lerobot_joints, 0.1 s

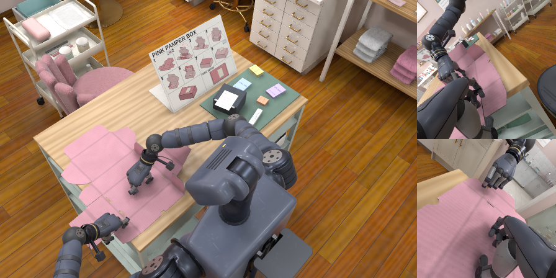R joints 59 27 -82 80 91 -51 -49, 508 -23 838, 1 0 -100, -1 100 0, 25, tips 16 19 106, 16 74 107, 6 43 74, -10 40 67, -21 39 60. L joints 39 56 -64 100 104 -51 -69, 421 165 847, 0 -17 -99, -1 99 -17, 26, tips 16 -18 107, 17 -75 107, 6 -44 74, -10 -40 66, -21 -39 60. Torso joints 753. Base. Camera -181 371 2233, 39 -44 -81, -72 -69 3
{"right_j1.pos": 59.0, "right_j2.pos": 27.5, "right_j3.pos": -82.0, "right_j4.pos": 80.3, "right_j5.pos": 91.3, "right_j6.pos": -51.0, "right_j7.pos": -49.1, "right_grip.pos": 26, "right_thumb_x.pos": 16.5, "right_thumb_y.pos": 18.6, "right_thumb_z.pos": 106.2, "right_index_x.pos": 16.5, "right_index_y.pos": 74.4, "right_index_z.pos": 106.6, "right_middle_x.pos": 6.3, "right_middle_y.pos": 43.5, "right_middle_z.pos": 74.1, "right_ring_x.pos": -10.1, "right_ring_y.pos": 39.8, "right_ring_z.pos": 66.6, "right_little_x.pos": -21.5, "right_little_y.pos": 39.3, "right_little_z.pos": 60.0, "left_j1.pos": 38.5, "left_j2.pos": 55.6, "left_j3.pos": -64.4, "left_j4.pos": 100.0, "left_j5.pos": 104.4, "left_j6.pos": -50.7, "left_j7.pos": -69.0, "left_grip.pos": 27, "left_thumb_x.pos": 16.4, "left_thumb_y.pos": -18.2, "left_thumb_z.pos": 106.6, "left_index_x.pos": 16.6, "left_index_y.pos": -75.0, "left_index_z.pos": 107.3, "left_middle_x.pos": 6.5, "left_middle_y.pos": -43.7, "left_middle_z.pos": 74.0, "left_ring_x.pos": -9.7, "left_ring_y.pos": -39.9, "left_ring_z.pos": 66.2, "left_little_x.pos": -21.0, "left_little_y.pos": -38.8, "left_little_z.pos": 59.6, "t1.pos": 752.7, "forward.pos": 0.0, "left.pos": 0.0, "turn_left.pos": 0.0}

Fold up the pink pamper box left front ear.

{"right_j1.pos": 57.7, "right_j2.pos": 26.4, "right_j3.pos": -82.2, "right_j4.pos": 77.7, "right_j5.pos": 91.9, "right_j6.pos": -50.6, "right_j7.pos": -51.4, "right_grip.pos": 28, "right_thumb_x.pos": 15.6, "right_thumb_y.pos": 17.9, "right_thumb_z.pos": 107.1, "right_index_x.pos": 15.5, "right_index_y.pos": 77.4, "right_index_z.pos": 109.6, "right_middle_x.pos": 6.1, "right_middle_y.pos": 43.2, "right_middle_z.pos": 73.8, "right_ring_x.pos": -10.2, "right_ring_y.pos": 40.0, "right_ring_z.pos": 67.1, "right_little_x.pos": -20.9, "right_little_y.pos": 38.5, "right_little_z.pos": 59.5, "left_j1.pos": 39.8, "left_j2.pos": 54.4, "left_j3.pos": -66.5, "left_j4.pos": 99.0, "left_j5.pos": 104.3, "left_j6.pos": -49.7, "left_j7.pos": -68.6, "left_grip.pos": 27, "left_thumb_x.pos": 16.3, "left_thumb_y.pos": -18.1, "left_thumb_z.pos": 106.7, "left_index_x.pos": 16.7, "left_index_y.pos": -75.2, "left_index_z.pos": 107.4, "left_middle_x.pos": 6.5, "left_middle_y.pos": -43.7, "left_middle_z.pos": 74.1, "left_ring_x.pos": -9.8, "left_ring_y.pos": -39.8, "left_ring_z.pos": 66.2, "left_little_x.pos": -21.4, "left_little_y.pos": -38.8, "left_little_z.pos": 58.8, "t1.pos": 751.7, "forward.pos": 0.0, "left.pos": 0.0, "turn_left.pos": 0.0}
